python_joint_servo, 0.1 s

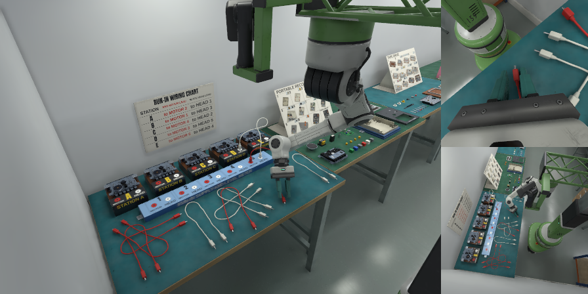R joints 81 60 -134 90 -90 76 -131, 494 -50 27, -57 35 -75, 52 85 0, 26. Torso joints 536. Base. Camera -83 594 812, 73 -43 -53, -54 -84 -5
arm.servo_j([1.407, 1.048, -2.333, 1.566, -1.567, 1.333, -2.290])
arm.gripper.move(0.026)
torso.move(0.536)
base.move(0.000, 0.000, 0.000)

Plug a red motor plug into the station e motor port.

arm.servo_j([1.402, 1.038, -2.338, 1.548, -1.569, 1.326, -2.299])
